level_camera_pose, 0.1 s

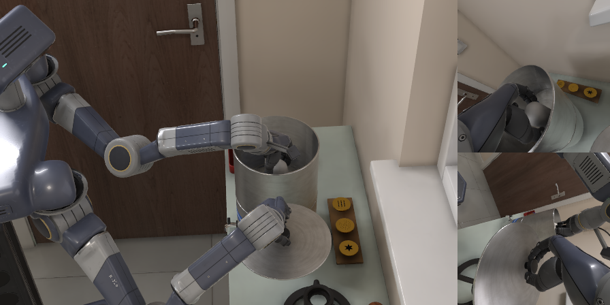R 53 1268 1055, 47 87 17, -34 0 94, 24, tips 15 27 124, 24 64 125, 6 66 125, -10 43 56, -22 41 51. L 53 1276 1266, -1 100 1, -52 0 -85, 56, tips 15 -11 125, 24 -82 125, 6 -82 125, -10 -40 66, -21 -39 59. Base. Camera 1569, -4 69 72, 100 5 0
R513817514547587517466500594024t500500500i500500500m500500500r500500500l500500500 L513819567499600501448500415056t500500500i500500500m500500500r500500500l500500500 B500500500

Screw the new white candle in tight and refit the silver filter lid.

R513817514547587517466500594009t499515496i500496499m500491497 L513819567500600501462501407056i500499500
